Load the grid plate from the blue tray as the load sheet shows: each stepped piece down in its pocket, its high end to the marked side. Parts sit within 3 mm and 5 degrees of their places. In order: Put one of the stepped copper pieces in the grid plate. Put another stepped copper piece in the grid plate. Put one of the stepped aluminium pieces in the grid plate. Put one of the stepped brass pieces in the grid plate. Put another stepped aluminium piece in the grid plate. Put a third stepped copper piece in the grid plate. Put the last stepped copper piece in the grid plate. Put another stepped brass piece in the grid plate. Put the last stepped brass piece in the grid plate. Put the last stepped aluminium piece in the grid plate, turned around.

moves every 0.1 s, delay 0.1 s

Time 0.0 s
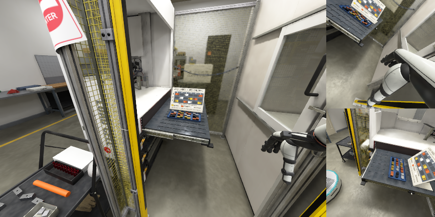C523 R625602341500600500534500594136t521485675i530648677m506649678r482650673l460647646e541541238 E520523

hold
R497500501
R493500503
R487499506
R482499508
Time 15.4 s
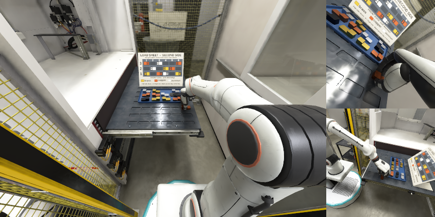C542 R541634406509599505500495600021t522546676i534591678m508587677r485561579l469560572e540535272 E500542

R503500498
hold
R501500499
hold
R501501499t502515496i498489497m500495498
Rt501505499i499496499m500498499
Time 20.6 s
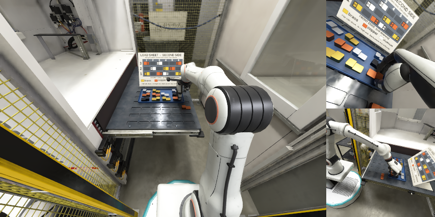C542 R533628430500600499506501600023t521544676i534589678m509589677r486558583l470558575e539541295 E500542

R481479470499499503500r500502497l500501498
R475487460499499503500
R473494457498498503500
R471499456497498503500
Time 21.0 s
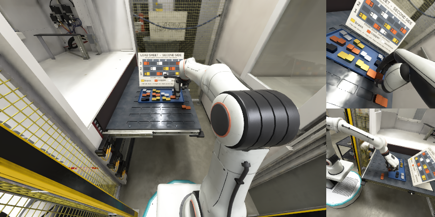C542 R525620419497600499505501600023t521544676i534589678m509589677r486560580l469559572e539537284 E500542

R471499456497498503500
R472499456498498503500
R472498457498498503500
R471499456497498503500
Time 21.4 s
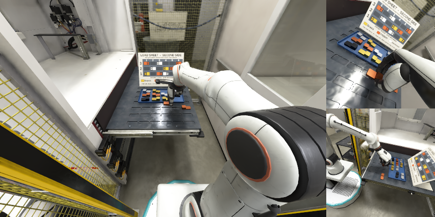C542 R513620400493600497502503600023t521544676i534589678m509589677r486560580l469559572e539534268 E500542

R472499457497498503500
R472501457497498503500
R473505458497499503500
R478513466498499503500
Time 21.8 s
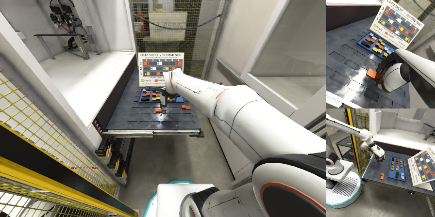C542 R500620382490599495499505600023t521544676i534589678m509589677r486560580l469559572e543534254 E500542

R484520476498499502500
R492520487
R497515495
R500507499
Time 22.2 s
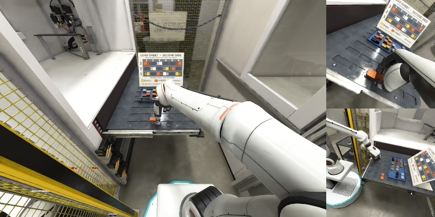C542 R492627370488599493498507600023t521544676i534589678m509589677r486560580l469559572e546535250 E500542

hold
hold
R500501501499501501500
R500504501499502501500
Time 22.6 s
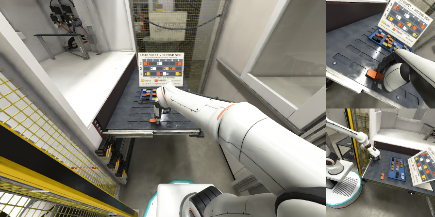C542 R492630370488599493498507600023t521544676i534589678m509589677r486560580l469559572e545535250 E500542

R500505500
R500504500
R502503501t503526491m499489496r499501499
R504501502
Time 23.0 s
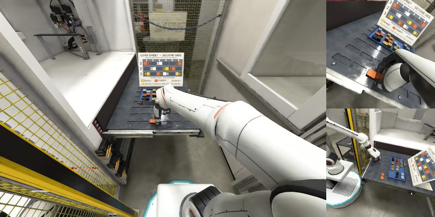C542 R492632371487599492500508600023t521544676i534589678m509589677r486560580l469559572e545535252 E500542

R503500500503501498500
R500501497506501497500
R498502496506500495500
R497501497503500493500
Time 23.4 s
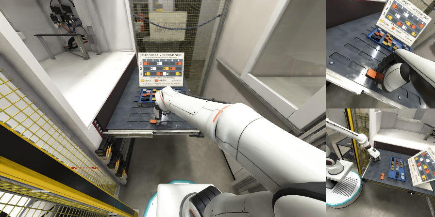C542 R492633371489599496501504600023t521544676i534589678m508589677r486561579l469559572e545535251 E500542

R498500499501500495500
hold
hold
hold
